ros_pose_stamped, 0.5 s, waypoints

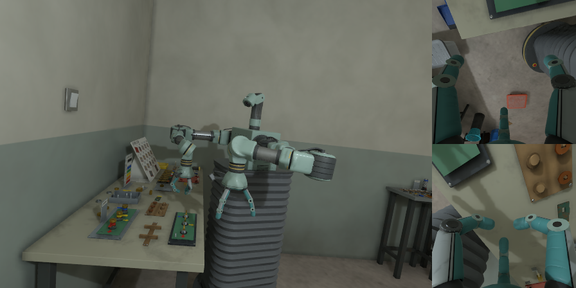R 396 6 73, -1 0 -100, 34 -94 0, 36, tips 0 -26 132, 23 13 132, -23 13 132. L 301 423 150, 0 0 -100, 7 -100 0, 142, tips 0 82 147, 71 -41 147, -71 -41 147. Base. Camera 675 1221 488, -33 -94 -11, -94 32 11
right_pose: {position: {x: 0.3963, y: 0.0064, z: 0.0730}, orientation: {x: -0.985, y: -0.171, z: 0.003, w: 0.000}}
right_gripper: {position: 0.0359}
right_thumb: {thumb_x: 0.0000, thumb_y: -0.0259, thumb_z: 0.1325}
right_index: {index_x: 0.0226, index_y: 0.0129, index_z: 0.1322}
right_middle: {middle_x: -0.0225, middle_y: 0.0128, middle_z: 0.1324}
left_pose: {position: {x: 0.3014, y: 0.4230, z: 0.1501}, orientation: {x: 0.999, y: 0.036, z: 0.001, w: 0.002}}
left_gripper: {position: 0.1421}
left_thumb: {thumb_x: 0.0000, thumb_y: 0.0820, thumb_z: 0.1466}
left_index: {index_x: 0.0711, index_y: -0.0411, index_z: 0.1465}
left_middle: {middle_x: -0.0711, middle_y: -0.0410, middle_z: 0.1465}
base: {forward: 0.0000, left: 0.0000, turn_left: 0.000}

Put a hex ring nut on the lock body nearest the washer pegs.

right_pose: {position: {x: 0.3621, y: -0.1698, z: 0.0854}, orientation: {x: -0.993, y: 0.118, z: 0.002, w: -0.001}}
right_gripper: {position: 0.0361}
right_index: {index_x: 0.0228, index_y: 0.0123, index_z: 0.1322}
right_middle: {middle_x: -0.0228, middle_y: 0.0127, middle_z: 0.1325}
left_pose: {position: {x: 0.3013, y: 0.4225, z: 0.1503}, orientation: {x: 0.999, y: 0.036, z: 0.001, w: 0.002}}
base: {forward: 0.0000, left: 0.0002, turn_left: 0.000}
